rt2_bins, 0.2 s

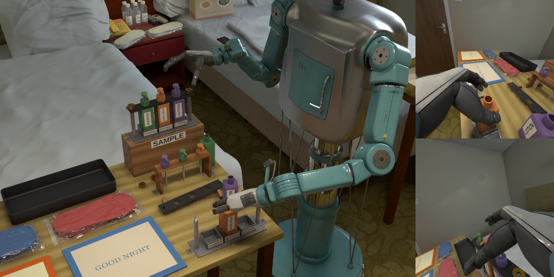R 468 -285 370, 84 30 -45, 46 -84 29, 96, tips 15 -12 123, 21 106 124, 4 106 125. L 556 155 143, -4 -70 -71, -100 5 0, 66, tips 15 -6 125, 24 -87 126, 7 -87 125. Base. Camera 1241 1167 1220, -43 -71 -56, -85 53 -1

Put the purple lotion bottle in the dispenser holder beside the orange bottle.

0 128 128 128 128 128 128 0 128 128 128 128 128 128 128 128 128 127 127 137 128 128 142 79 128 128 128 128 128 128 128 128 128 128 128 128
